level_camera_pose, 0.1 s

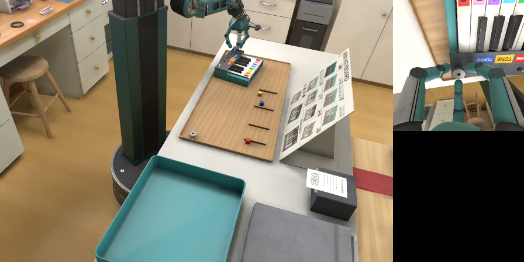R 242 720 1473, 1 100 0, -86 1 -51, 37, tips 0 -27 152, 23 13 153, -24 14 153. Base. Camera 1575, 5 65 76, 100 -7 0
R560680618501600500414501449037t500500500i500500500m500500500 B500500500

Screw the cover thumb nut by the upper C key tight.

R560680618501600500414501449016t500511500i490494500m509495500
